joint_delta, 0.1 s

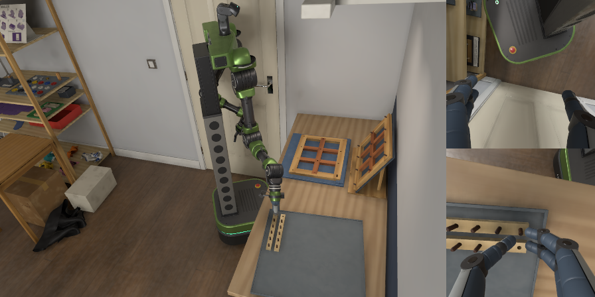R joints 82 1 99 -16 -64 -155, 117 -672 838, 0 1 -100, 25 97 1, 13, tips 0 -16 146, 12 15 147, -12 14 146. L joints -24 -41 103 1 -98 1, 90 215 684, 7 -3 -100, -92 39 -7, 126, tips 0 75 145, 12 -74 147, -12 -74 147. Torso joints 670. Base. Camera -142 -1860 2205, 2 80 -60, 98 -13 -13

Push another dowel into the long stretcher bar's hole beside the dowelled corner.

R499498482497521508500t500500500i500501500m500500500 B500500500
